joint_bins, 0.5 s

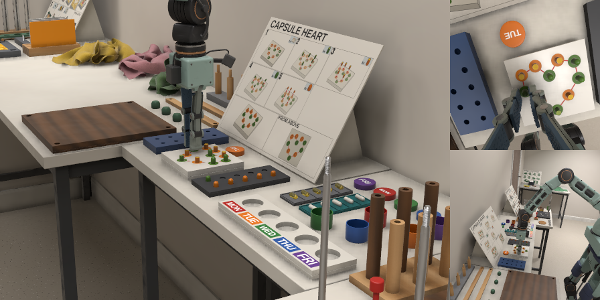R joints 14 55 18 93 -26 36 23, 565 -10 48, 1 -1 -100, -8 -100 0, 16. Torso joints 437. Base. Camera -197 -1340 535, 51 80 -32, 84 -54 0

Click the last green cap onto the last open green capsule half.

135 119 130 134 130 132 122 29 128 128 128 128
